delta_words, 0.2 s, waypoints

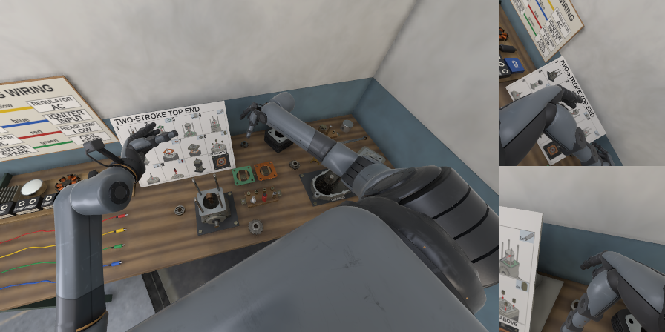R -14 595 605, -47 87 -16, -18 8 98, 71, tips 17 -13 122, 29 105 124, 6 44 75, -13 40 67. L -240 382 367, 63 10 77, 74 -40 -55, 96, tips 17 13 122, 29 -106 123, 6 -107 125, -18 -107 121. Base. Camera 738, 0 83 55, 100 0 0

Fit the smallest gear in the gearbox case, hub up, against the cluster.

R right 9 up 2 away 7 ccw 2 tipright 3 open 1t500500500i500501500m500500501r500500500 L near 1 tipaway 0 B500500500
